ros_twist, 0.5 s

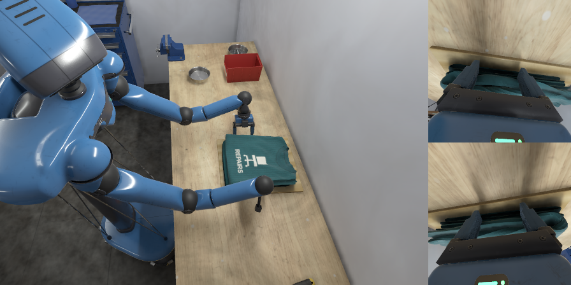R 665 -164 928, 8 33 -94, -99 10 -5, 85. L 675 167 928, 2 -35 -94, 100 -7 5, 85. Base. Camera 376 -617 1991, 10 58 -81, 99 -13 3

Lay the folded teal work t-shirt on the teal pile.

right_twist: {linear: {x: -0.001, y: 0.019, z: 0.000}, angular: {x: 0.00, y: 0.00, z: 0.00}}
right_gripper: {position: 0.085}
left_twist: {linear: {x: 0.000, y: -0.020, z: 0.002}, angular: {x: 0.00, y: 0.00, z: 0.00}}
left_gripper: {position: 0.085}
cmd_vel: {linear: {x: 0.000, y: 0.000}, angular: {z: 0.000}}
